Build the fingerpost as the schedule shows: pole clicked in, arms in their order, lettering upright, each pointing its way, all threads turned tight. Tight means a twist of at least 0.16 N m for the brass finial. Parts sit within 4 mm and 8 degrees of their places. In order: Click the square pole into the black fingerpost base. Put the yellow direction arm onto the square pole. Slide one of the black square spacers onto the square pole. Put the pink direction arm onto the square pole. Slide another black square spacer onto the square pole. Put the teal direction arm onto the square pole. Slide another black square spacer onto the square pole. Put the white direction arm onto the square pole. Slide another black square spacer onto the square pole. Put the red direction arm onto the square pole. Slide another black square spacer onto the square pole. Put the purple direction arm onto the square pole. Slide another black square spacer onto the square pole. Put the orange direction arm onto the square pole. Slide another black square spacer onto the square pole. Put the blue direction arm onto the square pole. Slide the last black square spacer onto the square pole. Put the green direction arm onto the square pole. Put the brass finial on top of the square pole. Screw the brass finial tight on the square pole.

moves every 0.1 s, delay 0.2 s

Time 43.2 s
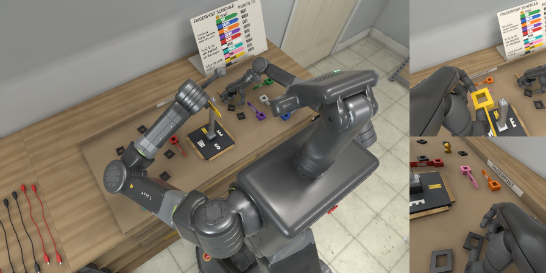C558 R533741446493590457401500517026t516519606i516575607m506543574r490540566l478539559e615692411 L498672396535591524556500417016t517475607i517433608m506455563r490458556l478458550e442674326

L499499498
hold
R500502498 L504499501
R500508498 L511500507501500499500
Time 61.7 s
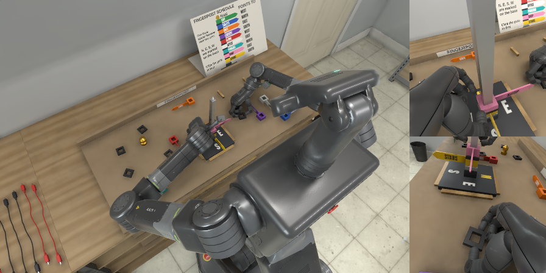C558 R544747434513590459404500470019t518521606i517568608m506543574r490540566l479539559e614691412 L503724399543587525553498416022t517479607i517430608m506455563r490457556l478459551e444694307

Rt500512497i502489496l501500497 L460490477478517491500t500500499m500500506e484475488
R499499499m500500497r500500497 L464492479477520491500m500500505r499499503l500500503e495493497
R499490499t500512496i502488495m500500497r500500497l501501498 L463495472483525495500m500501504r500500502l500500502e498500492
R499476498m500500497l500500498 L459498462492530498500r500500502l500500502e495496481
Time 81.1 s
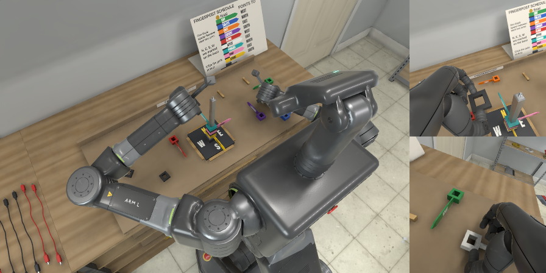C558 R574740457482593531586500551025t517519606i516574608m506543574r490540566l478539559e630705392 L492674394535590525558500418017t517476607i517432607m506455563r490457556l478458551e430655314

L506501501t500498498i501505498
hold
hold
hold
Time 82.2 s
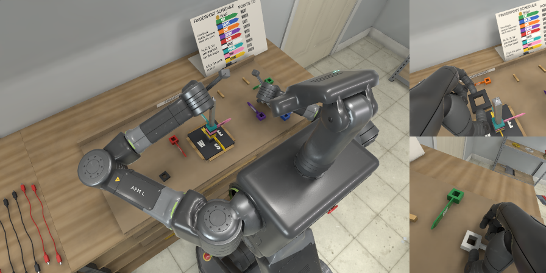C558 R574740457482593531586500551025t517519606i516574608m506543574r490540566l478539559e630704392 L500673397536590524556500417018t518476606i517432608m506455563r490457556l478458551e434654322

R500504498 L508499504
R500510498 L515500508500500499500
R500513498e500501498 L518500510
R500512499 L515501509
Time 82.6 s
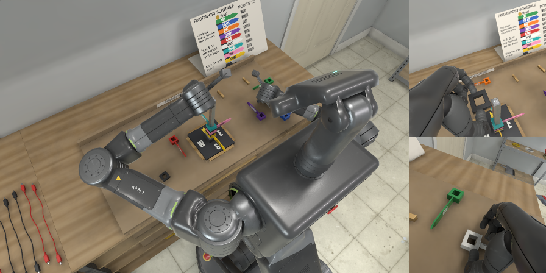C558 R574742456482593531586500551025t517519606i516574608m506543574r490540566l478539559e630705392 L502673398536590524556500417018t518476606i517432608m506455563r490457556l478458551e434654323

R500507500 L509504506
R499504499 L503509502
L500511499e499504498
L499512498
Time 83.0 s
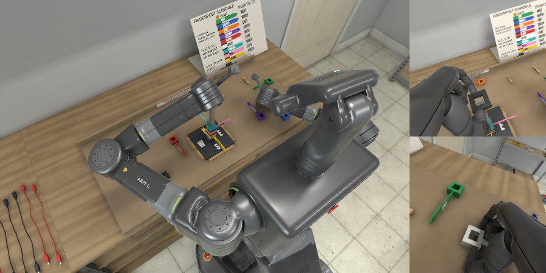C558 R575746457482593531586500551025t517519606i516574608m506543574r490540566l478539559e630705391 L507675401536590524556499417018t518476606i517432607m506455563r490457556l478458551e438655329

Rr500500501 L499512499
L500514499
L500517499
L500524499
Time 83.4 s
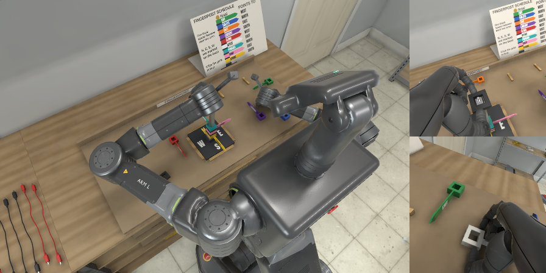C558 R574746456482593531586500551025t517519606i516574608m506544574r490540566l478539559e630705391 L507680401537590524556499417018t518476606i517431607m506455563r490457556l478458551e438657328

L500535499
L500543499e500524490
L500548499e501525489
Rm499500501 L499547499t500497499i501506498e502525489
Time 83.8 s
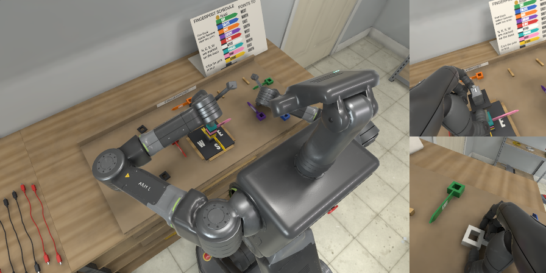C558 R574746456482593531586500551025t517519606i516574608m506544574r490540566l478539559e630705391 L507692401537590524556499417018t518476606i517431607m506455563r490457556l478458551e438663326

L500545499t500499499i501505499e504525490
L500541499e503522490
L500531499
L500519499
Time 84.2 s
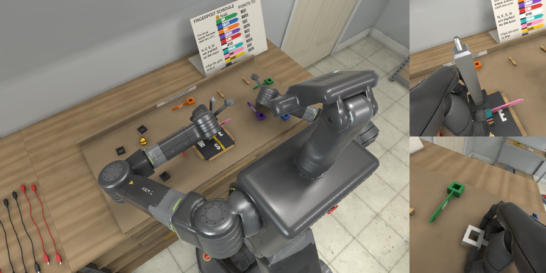C558 R574746456482593531586500551025t517519606i516574608m505544574r490540566l478539559e630705391 L507711401537590524556499417018t518476606i517431608m506455563r490457556l478458551e439673322

L500508499t499497499i500506498
Rm501500501 Lt499498499i500505498
Rr499501501
hold
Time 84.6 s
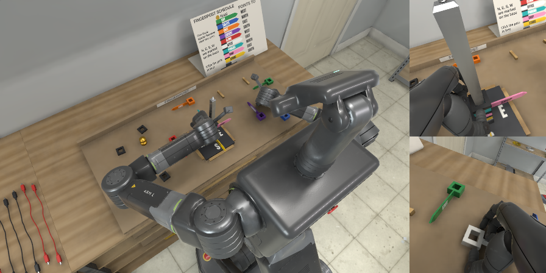C558 R574746456482593531586500551025t517519606i516574608m505544574r490540566l478539559e630705391 L507718401537590524556499417018t517476606i517431608m506455563r490457556l478458551e440678320

hold
Rt500505500i501494500 Lt500499499i501503499
R499502499r501500500 L500498499t500501500i500501500
Li500499500
Rt500497500i501494500 L498497498t500502500i500498500
Ri501495500 L492491494t500503500i500498500
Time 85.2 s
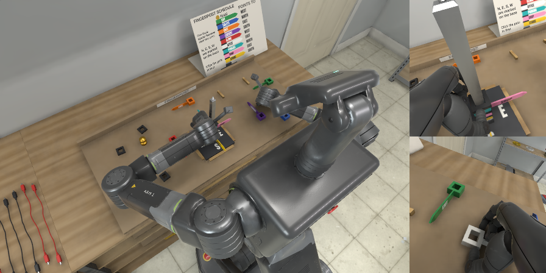C558 R574746456482593531586500551020t517522607i517570608m506544574r490541566l478539559e630705391 L507718401537590524556499417018t518476606i517431608m506455563r490457556l478458551e440678320

Ri500494500 L483484490i500498499
Rt500501499i500498498m499500500 L466484484500495500500t499504500i499495499m500501504r500501504l501502502
Rt500507499i501495497m500500497r500500498l501500498 L451491481500489500500m500501506l501502503e480488463
Rt501512497i502491495r500500497 L441503483500481500500i499498500m500500506r500502507l501502506e484494462
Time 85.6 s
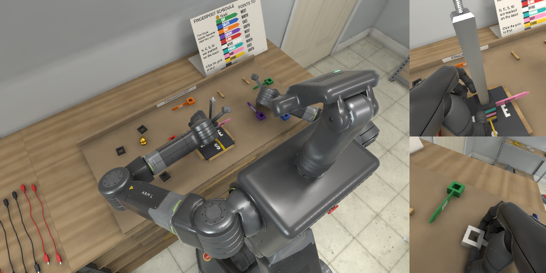C558 R575746457482593531586500551020t517519607i518565608m506544574r490540565l478539559e630705391 L504715399537590524556499417022t518479606i517428608m506455563r490457556l478458551e438676317

R499498499m500500497l501500497 L437511488500474500500m500500506l500501505e490500468
R499487499t500512496i502487494m500500497r500500497 L436516492500471500500m500500505r500499503l500501503e495504475
R497473497500497500500t500509497i502488495m500500497r500500497l500500498 L436516493500470500500m500501504r500500502l500500502e497504480
R487460489500488500500t499505498i501492497m500500497l500500498 L436516493500470500500r500500502l500500502e498504484
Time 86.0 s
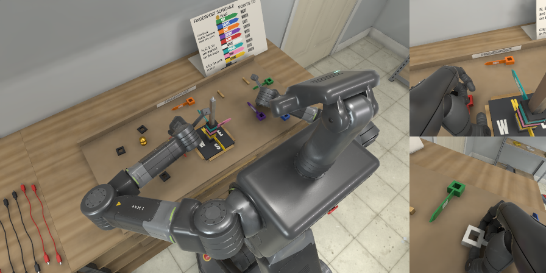C558 R574746456482593531586500551017t518523607i518565608m506544571r491540563l479539557e630705391 L482715393530590532574499433027t517482606i516425607m506456570r490459563l479461557e432674303

R477452480500479500500t499503498i501493497m500500497r499500497l500501498 L436516492500470501500m500500501r500501502e499504489
R469448474500473500500t499504497i501491496m500500497l500501498 L437515492500470501500m500500501e501504493
R466447471500469500500t499505497i501490496m500500497r500501497l500501498 L436516493500470501500r500501501e502505497
R465448471500468500500t499506497i502489495m500500497r500501498l500501498 L437516494500471501500e502504502
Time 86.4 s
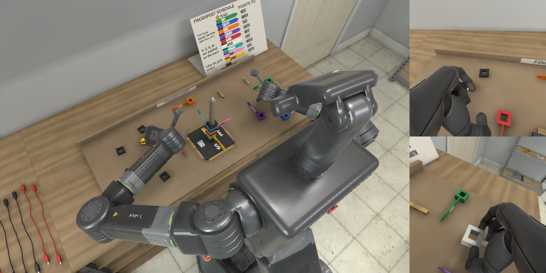C558 R569732452477593528577500563017t517524608i518566609m506544568r490540560l479540554e632702394 L455722391514590542595499470026t517482606i516425607m506457573r490459565l478461559e431675296

R465448471500468500500t499507496i502488494 L438517494500471501500e503505506
R464447470499467501500t500509496i503486494m500501498r500501499l500501499 L441519494500470500500e505507511
R464447471499467501500t500510495i503485493l500501499 L448523495500472500500
R463446470500467500500i503486493r500502499e476481527 L463525497500478501500
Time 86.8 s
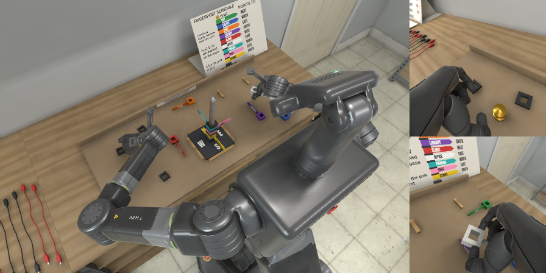C558 R555711440468593516543500590016t517524607i517566609m506544564r490541557l478541552e632696401 L428729389495590544599500511026t517482606i516425607m506457574r490460566l478461559e431677296

R462445470500467500500e477466534 L480524498500485501500
R462447470500467501500e481451536 L493516499500492501500
R463449470499468501500e481448533
R460457467499469501500e470463525
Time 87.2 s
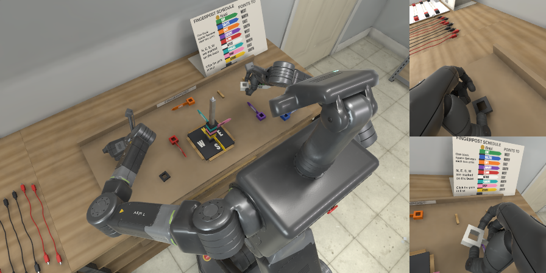C558 R539690427465594500499500600017t517524607i519566609m506545563r490543556l478542551e623687412 L411739387482590540591500542026t517482606i516425607m506457574r490460566l478461559e435681302

R458467465499470501500e460480516 L501498499500500500500
R462484469499477501500
R471497477500485500500
R484501486500492501500
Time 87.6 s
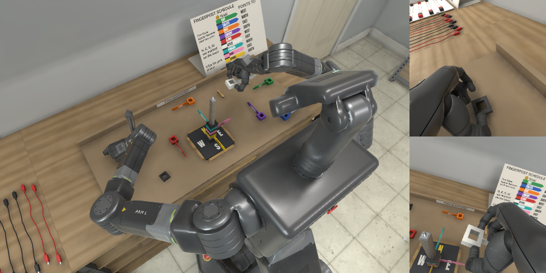C558 R523673414468593485456500590017t517524607i519566609m506545563r490543556l478542551e611672423 L410741387480590539590500544026t517482606i516425607m506457574r490460566l478461559e435683303

Rt499506497i500490496
Rt499502498i500493497
Ri500492497
Ri501491496
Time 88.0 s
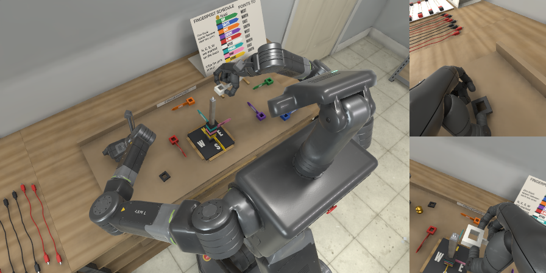C558 R515672408470593480444500583017t517524607i518566609m506545563r490543556l478542551e603672423 L410741387480590539590500544026t517482606i516425607m506457574r490460566l478461559e435682303

hold
hold
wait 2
R494499495 L501505500
R486499490 L501511500500499500500
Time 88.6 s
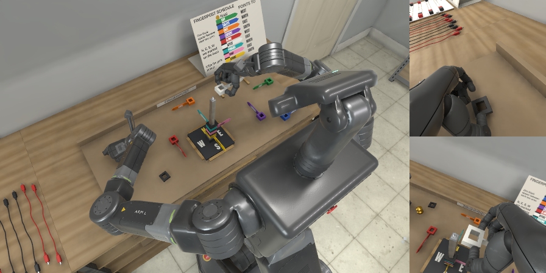C558 R515672408470593480444500583017t517523607i517566609m506545563r490543556l478542551e603672423 L410741387480590539590500544026t517482606i516425607m506457574r490460566l478461559e435682303

R483499488 L501514500
R485499489 L500512500
R491503493 L501508499
R497508496 L501504499
